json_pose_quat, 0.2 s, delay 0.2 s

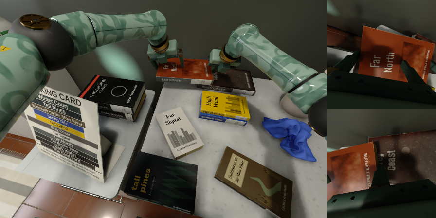R 768 -134 822, 46 16 -87, 12 -99 -11, 0. L 754 65 837, 36 -23 -90, -2 -97 24, 110. Base. Head 9 52. Camera 223 11 1193, 61 9 -78, 15 -99 0
{"right": {"position": [0.768, -0.134, 0.822], "rotation": [0.070, -0.966, -0.045, -0.243], "gripper": 0.000}, "left": {"position": [0.754, 0.065, 0.837], "rotation": [0.120, 0.976, 0.010, 0.184], "gripper": 0.110}, "base": [0.000, 0.000, 0.000], "head": [0.150, 0.900]}

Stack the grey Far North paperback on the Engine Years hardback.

{"right": {"position": [0.725, -0.054, 0.864], "rotation": [0.084, -0.966, -0.035, -0.241]}, "left": {"position": [0.718, 0.124, 0.879], "rotation": [0.145, 0.973, -0.010, 0.180]}}
